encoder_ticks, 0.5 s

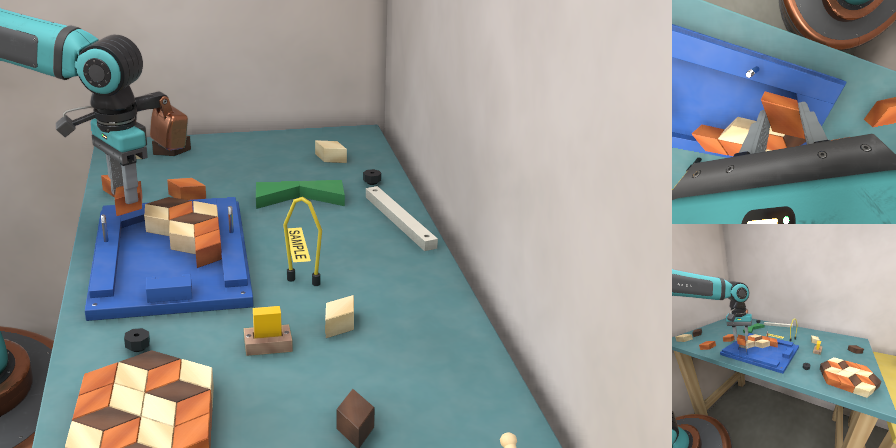R joints 40 -18 118 0 79 -54, 377 -262 100, 0 0 -100, -25 97 0, 40. Base. Camera 111 -1746 757, 37 82 -44, 91 -41 0
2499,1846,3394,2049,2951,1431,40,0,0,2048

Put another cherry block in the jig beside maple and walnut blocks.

2501,1849,3409,2049,2933,1428,30,0,0,2048
